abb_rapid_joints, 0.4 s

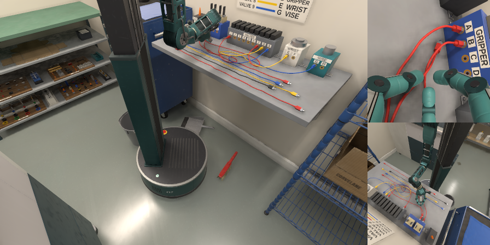R joints -51 -4 103 44 -89 18, 224 388 922, 16 80 -58, 90 12 41, 17, tips 0 -17 152, 14 8 153, -14 8 152. Torso joints 789. Base. Camera 162 -794 1391, -5 69 -72, 100 4 -3
MoveAbsJ [-51.0,-4.5,103.0,44.1,-88.7,18.0], vmax, fine, tool0;
g_MoveTo 16.6;
Set_thumb [0.0,-17.2,152.4];
Set_index [13.9,8.0,152.6];
Set_middle [-14.4,8.3,152.2];
Set_torso [788.9];
Set_base [0.0,0.0,0.0];

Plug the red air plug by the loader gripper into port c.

MoveAbsJ [-51.0,-4.3,97.3,44.3,-84.7,14.2], vmax, fine, tool0;
g_MoveTo 16.7;
Set_thumb [0.0,-17.0,152.6];
Set_index [14.4,7.7,152.7];
Set_middle [-14.5,8.8,152.2];
Set_base [-0.2,0.0,0.0];
